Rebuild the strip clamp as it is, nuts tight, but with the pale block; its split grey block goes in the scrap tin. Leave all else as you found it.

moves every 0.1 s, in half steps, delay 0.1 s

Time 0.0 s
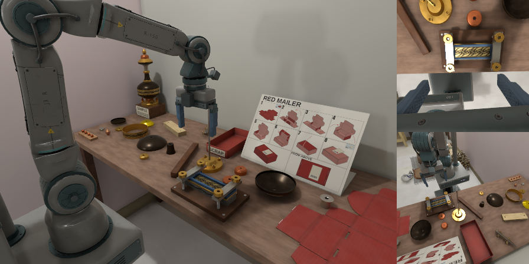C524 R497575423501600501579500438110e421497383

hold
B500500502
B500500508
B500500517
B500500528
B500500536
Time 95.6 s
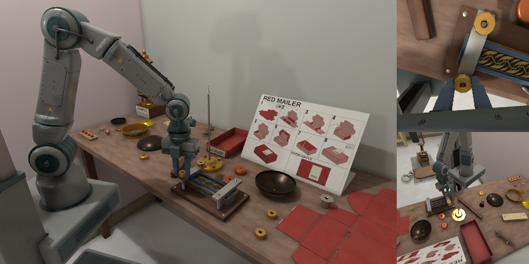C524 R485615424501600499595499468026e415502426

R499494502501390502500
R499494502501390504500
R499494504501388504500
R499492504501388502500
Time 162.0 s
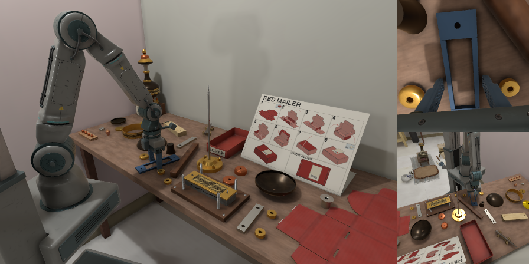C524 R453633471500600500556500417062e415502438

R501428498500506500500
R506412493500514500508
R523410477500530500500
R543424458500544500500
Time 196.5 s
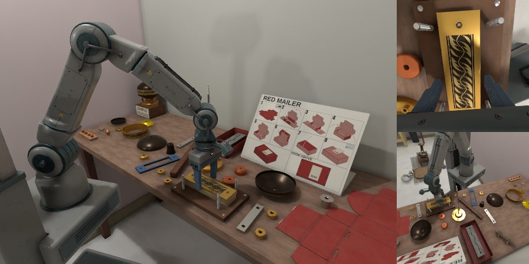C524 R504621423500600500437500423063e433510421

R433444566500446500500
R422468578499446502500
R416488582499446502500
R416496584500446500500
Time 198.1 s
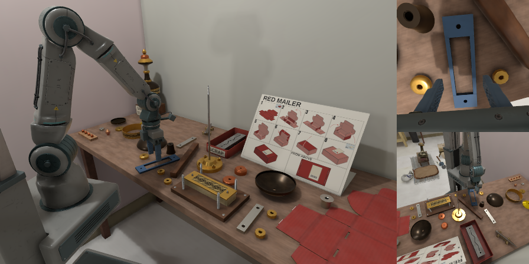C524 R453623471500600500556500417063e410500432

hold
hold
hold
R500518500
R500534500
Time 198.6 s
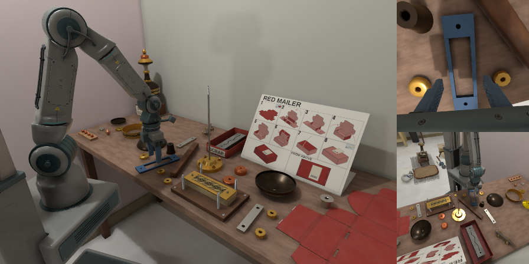C524 R453625471500600500556500417063e411500432

R500538500
R501528498
R501516498
hold
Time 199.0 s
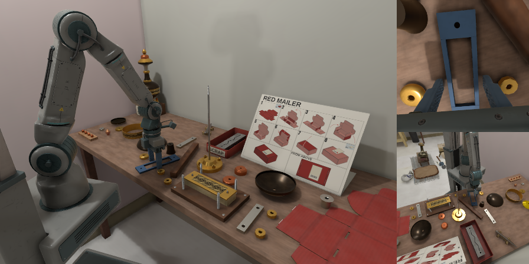C524 R453632471500600500556500417063e416502434

hold
R500500500501500498460
R500500500501500498460
R500500500500500500460
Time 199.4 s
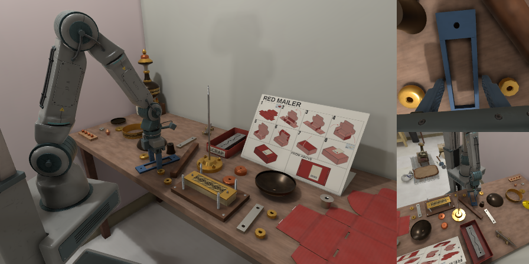C524 R453633471500600500556500417049e417503434

R500498500500500500490
R500500500500500500490
R500498500500500500490
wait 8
R500478500
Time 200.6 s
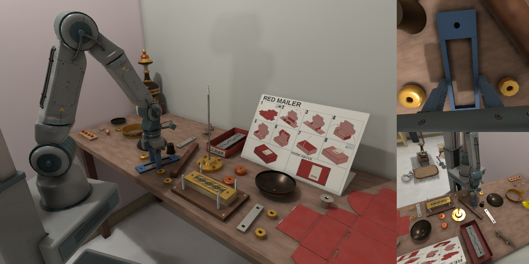C524 R453633471500600500556500417049e417503434

R500454500
R500422500500506500500
R505404495500514500500
R526406476500530500500
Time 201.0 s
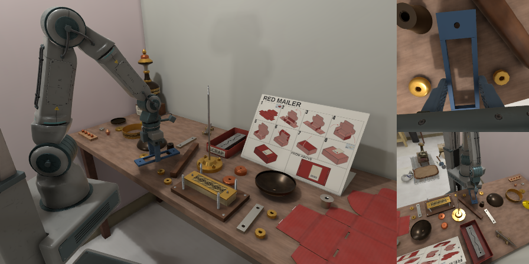C524 R453622471500600500554500416049e410500432

R546424455500544500500
R566454438500554500500
R575478428500554500500
R578494422500554500500
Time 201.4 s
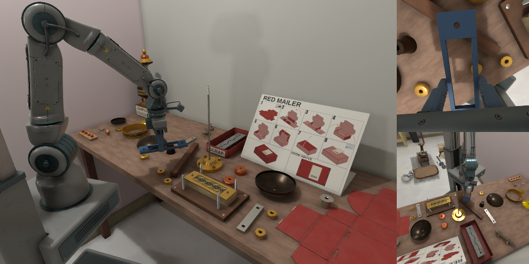C524 R463609462500600500525500403049e400498428

R581498421500554500500
R581500421499554498500
R581500421499554498500
R578500422499554498500e552516477
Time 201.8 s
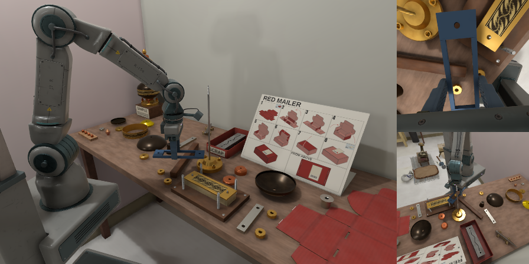C524 R477609448499600500492500400049e409500426

R578498422500554500500e555518476
R579498420500554500500
R578502424500552500500
R563518439499546498500
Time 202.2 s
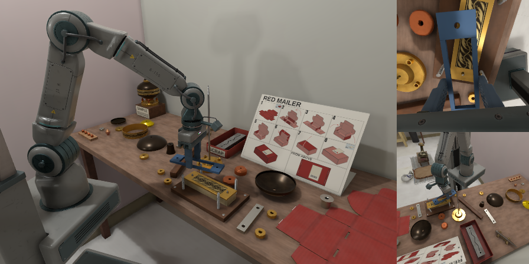C524 R496609430499600500451500413049e420503422

R546534455499538498500
R524540476498522499500
R509532492500508500500
R500518500
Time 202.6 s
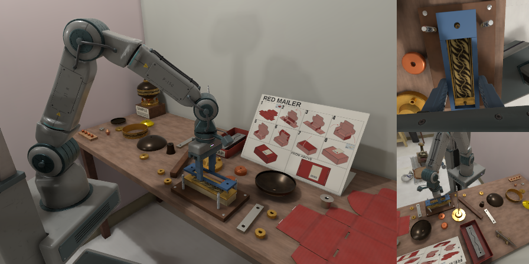C524 R504615422499600500433500426049e430508420

hold
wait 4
R499500502
hold
hold
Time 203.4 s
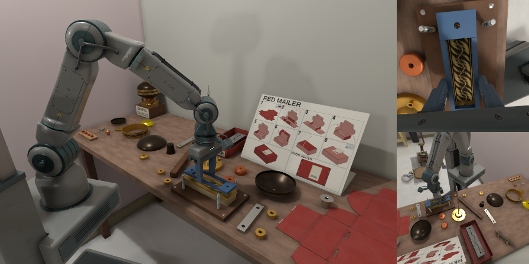C524 R504617422500600500433500425049e432509420

hold
R500506500
R500514500
R500518500
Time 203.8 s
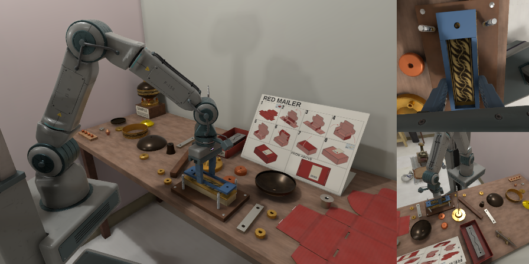C524 R504618423500600500433500425049e432509420

R500516500
hold
R500504500
hold
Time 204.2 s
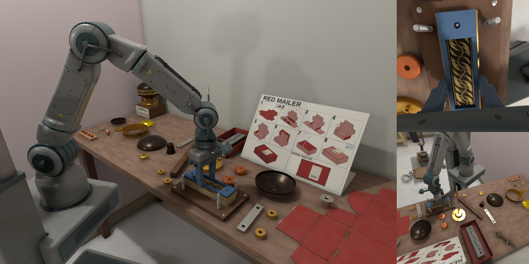C524 R504621423500600500433500425049e434510420

hold
R500502500500500500513
hold
R500502500
hold
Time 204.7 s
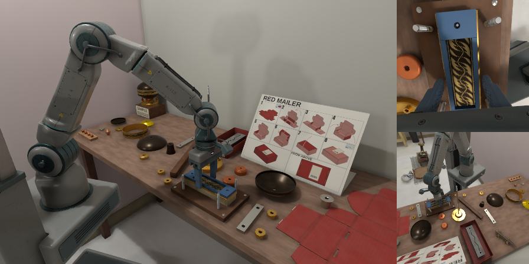C524 R504621423500600500433500425062e434510420

R500490500500496500500
R501470498500488500500
R514450487500468500477
R535438466500438500500
R556450443500414500500e516514457
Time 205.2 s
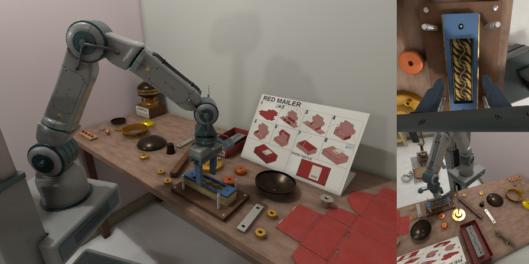C524 R505616422500600500441500419050e432509420

R570470428500404500500
R579490420500402500500
R581500419502402501500
R579510420502402501500
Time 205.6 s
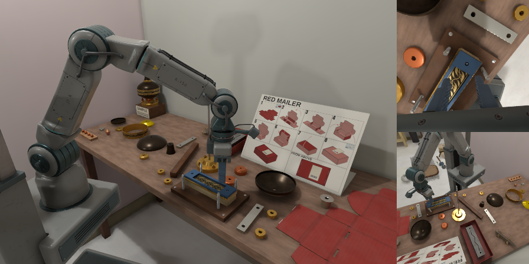C524 R518609409500600500500500400039e438514410

R576524424500402500500
R563544439501408498500
R540566461501422498500e538558453
R518568482501446498500
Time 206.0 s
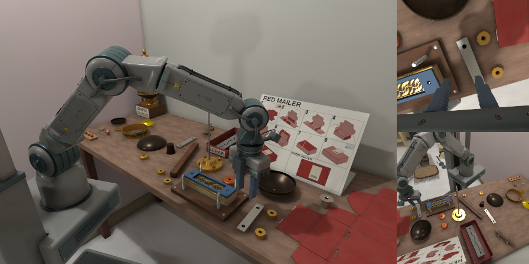C524 R533613394499600500562500421039e450527399

R505554495501474498500
R502530501
R500514500
hold
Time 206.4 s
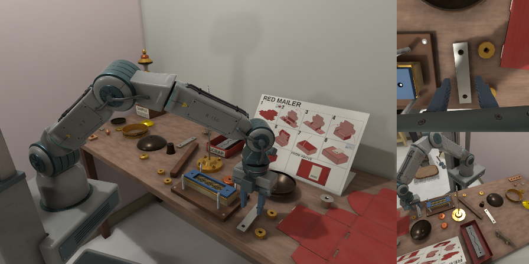C524 R536624392500600501579500439039e454533395

hold
hold
R500518500
R500536500
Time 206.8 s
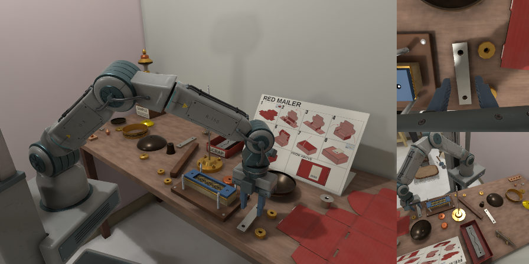C524 R536625392500600500579500439039e454533395

R499540502
R499530502
R498516499
R499508498
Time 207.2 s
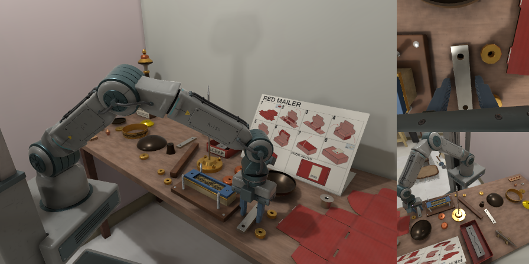C524 R536631392500600501579500438039e456535394

hold
R500500500498500499461
hold
hold
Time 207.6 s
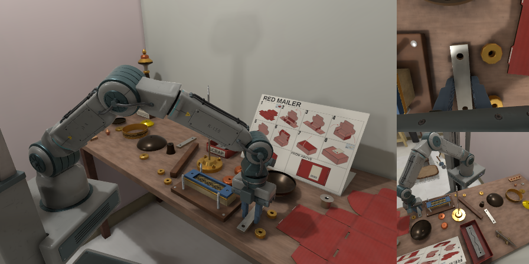C524 R536632392500600500579500438024e456536394

hold
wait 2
R500482500
R500460500
R500428500500500500500
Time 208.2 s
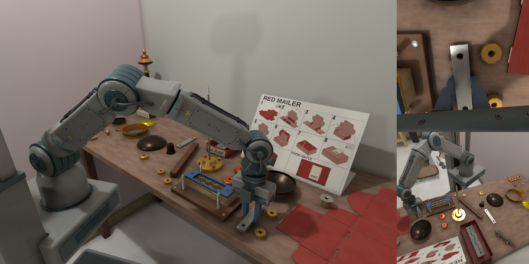C524 R536631392500600500579500438024e456535394

R497408503
R485402517500504500500
R470412533500506500500
R452436553499506502500
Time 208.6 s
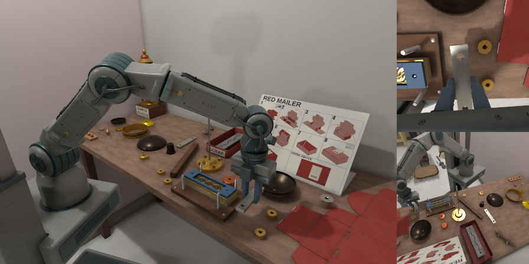C524 R534613394500600500578499437024e451529397

R440462564499506502500e449446525
R440494564
R450514552500504500500
R470526531502504501500
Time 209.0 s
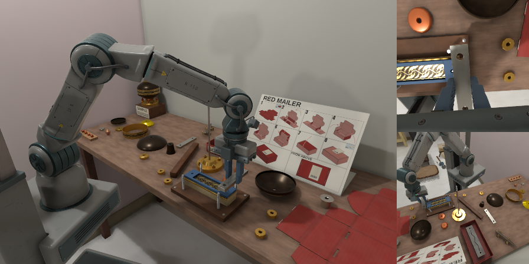C524 R523608405500600499576500435024e441518402

R488526513
R499518502
hold
hold
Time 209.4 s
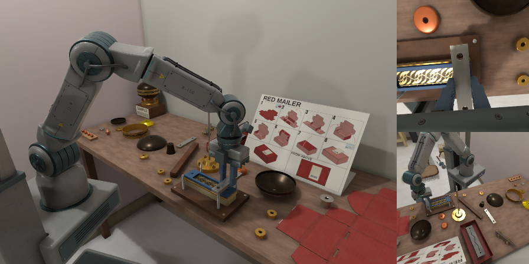C524 R520612408500600500575500433024e440517403

hold
hold
R498506499
R499516498
R499524498
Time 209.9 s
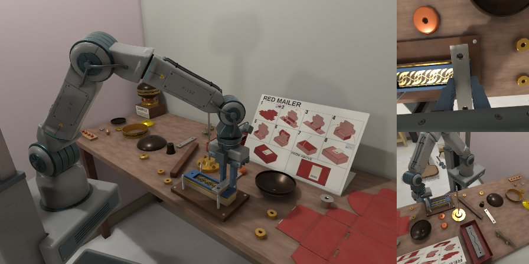C524 R520613408500600500575500433024e441517403

R500524500
R500520500
R498516499
R498510499
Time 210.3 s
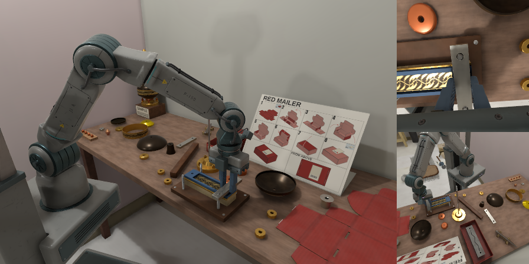C524 R520618408500600500575500433024e442518403

R500504500
hold
hold
R500502500500500500513
hold
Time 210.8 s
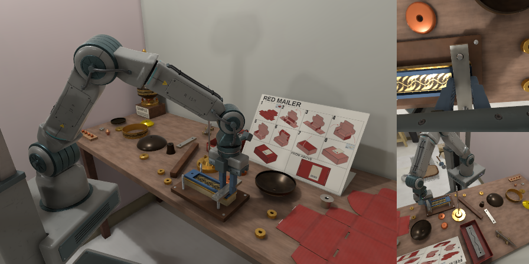C524 R520619408500600500575500433024e443519403

hold
hold
R498488499
R498468501
R482452513
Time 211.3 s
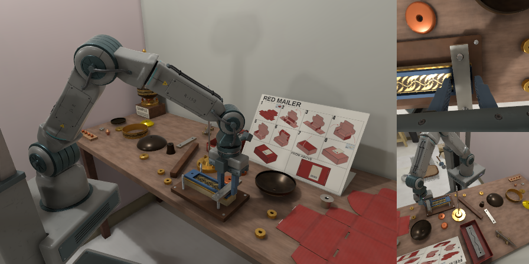C524 R520619408500600500575500433037e443519403

R455450535500500500503
R430462557
R418480570500498500500
R416494578
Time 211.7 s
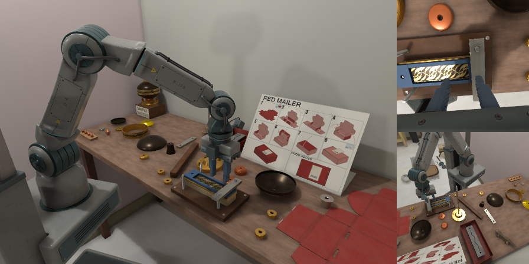C524 R512610414500600500575500433040e434512407

R418500583499498502500
R423500586499498502500
R428500592e456478531
R433500595500498500500e463482529
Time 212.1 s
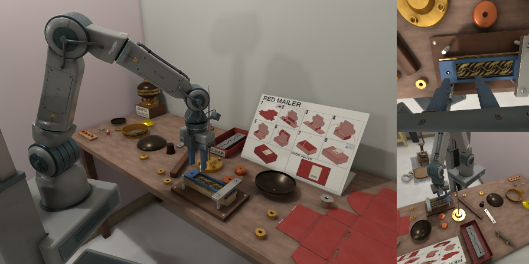C524 R496609430500600500575500434040e422504415

R441500598500498500500
R448500602
R455500606500498500500
R464498610
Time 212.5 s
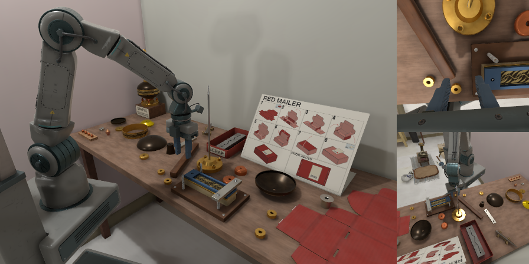C524 R483609449500600500576500435040e416502421

R472500613502496501500
R482500613
R491500614
R498500616500498500500
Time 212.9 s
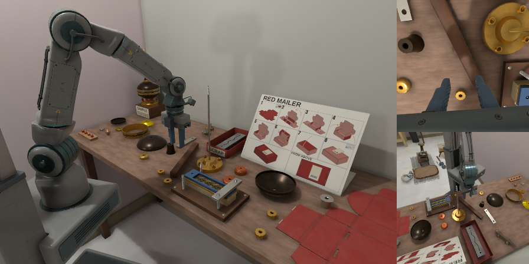C524 R477609469500600500577500437040e418502427

R505502616e555528541
R511500615500498500500e558534544
R518500613
R522508612500498500500
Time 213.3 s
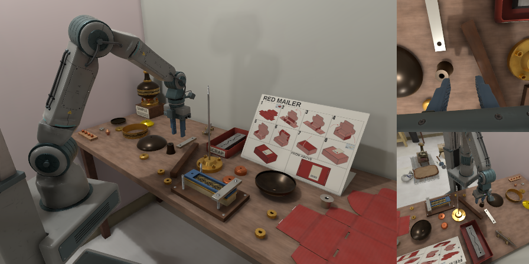C524 R477609495500600500578500438040e428508436

R528522608
R527544589502498501500
R519564557502498499500
R509568527
